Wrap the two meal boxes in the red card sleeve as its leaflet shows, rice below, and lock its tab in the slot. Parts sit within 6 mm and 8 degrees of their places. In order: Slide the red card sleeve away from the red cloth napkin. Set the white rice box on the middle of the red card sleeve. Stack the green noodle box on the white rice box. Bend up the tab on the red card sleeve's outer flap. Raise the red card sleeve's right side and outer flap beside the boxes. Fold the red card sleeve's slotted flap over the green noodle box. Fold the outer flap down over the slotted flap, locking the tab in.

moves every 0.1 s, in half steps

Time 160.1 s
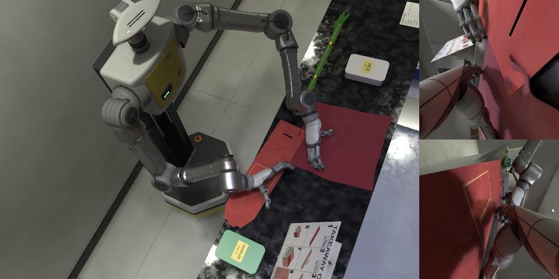C562 R512863374565564459558494581104t506461614i524643612m507643612r488643608e391864394 L561863413564571470537506593103t506540614i525358611m507357612r489357608e521801531

R491502508500494500500i502499500
R491502508
R491502508500496500500
R491502508500494500500i503500501
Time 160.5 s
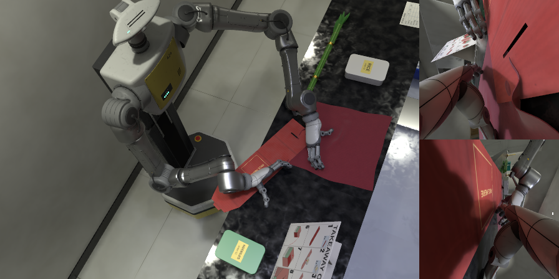C562 R510863376566564461555494583104t506461614i524642611m507643612r488643608e389864393 L561863413564571470537506593103t506540614i525358612m507357612r489357608e521801531

R491502508500494500500
R492502506498496501500
R494502505498496501500
hold
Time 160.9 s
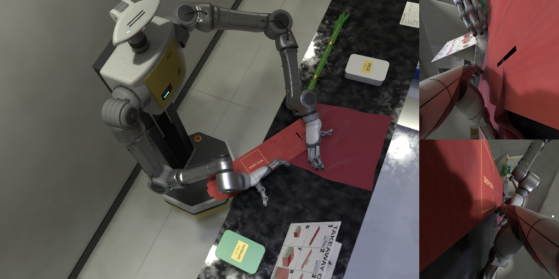C562 R509863377567564463552494585104t506461614i524642612m507643612r488643608e387864392 L561863413564571470537506593103t506540614i525358612m507357612r489357608e521801531

R497502503500498500500
Ri504500500
hold
R498500501i505501499
R497488503500502500500
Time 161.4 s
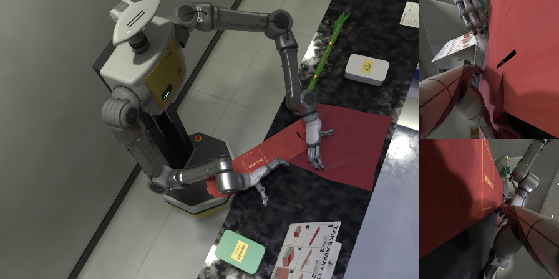C562 R509863377568564464552494585104t506461614i524642612m507643612r488643608e387864392 L561863413564571470537506593103t506540614i525358612m507357612r489357608e521801531

R495476504498508501500
R491480508498520501500e503508526
R487492513499530498500i497500500e495512541
R486498514499536498500e493514548
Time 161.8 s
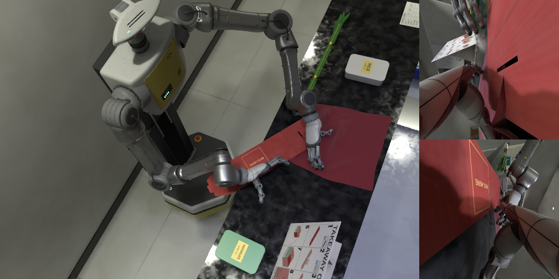C562 R507860378562564455563494577104t506461614i528643611m507643612r488643608e387866397 L561863413564571470537506593103t506540614i525358612m507357612r489357608e521801531

R483498514500536500500e497512549
R483498514500536500500i499500500e500510550 Lt500498501
R485500513497538500500e503508550
R487500513497538500500e506506547
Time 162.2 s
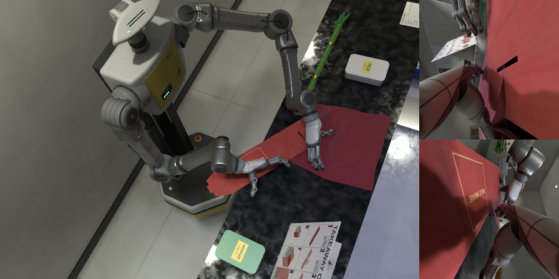C562 R503860381547565440582494557104t506461614i525643611m507643612r488643608e386868408 L561863413564571470537506593103t506539614i525357612m507357612r489357608e521801531

R487502513500534500500e506504542
R489512509500522500500e498504523
R495522504497510500500e490502501 Li506505504
R499520498e490500485 Lt500499501
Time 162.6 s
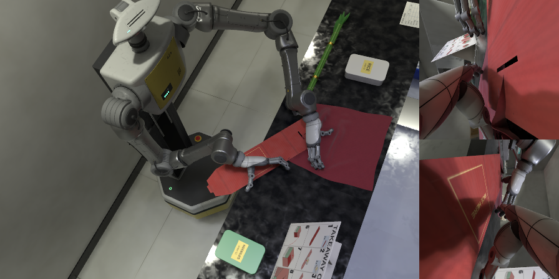C562 R500862382536564432590494542104t506461614i525643611m507643612r488643608e386869413 L561863413564571470537506593103t506539615i525357612m507357612r489357608e521801531

R499512498e493498480
Re497498484
Ri500499501
Li506505503
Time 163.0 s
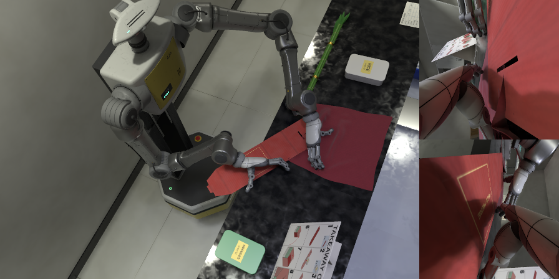C562 R500863382536564432590494542104t506461614i524643611m507643612r488643608e384869411 L561863413564571470537506593103t506540614i525358612m507357612r489357608e521801531

hold
hold
R503502500500496500500i501499501e500498482
R507500502500490500500e498494460
R509500505500486500500e497488440
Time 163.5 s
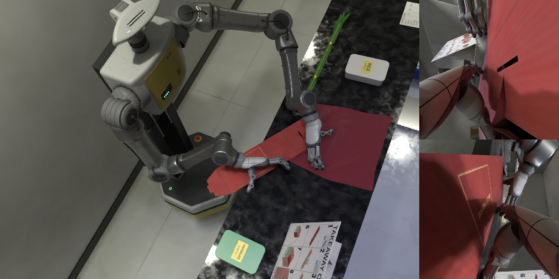C562 R501863383539564434588494546104t506461614i524642612m507643612r488643608e384869407 L561863413564571470537506593103t506540614i525358611m507357612r489357608e521801531

R512502505500482500500i502500500
R512502505501480502500i502500500
R514500507501478502500i503500500 Li506505504
R515500506500478500500
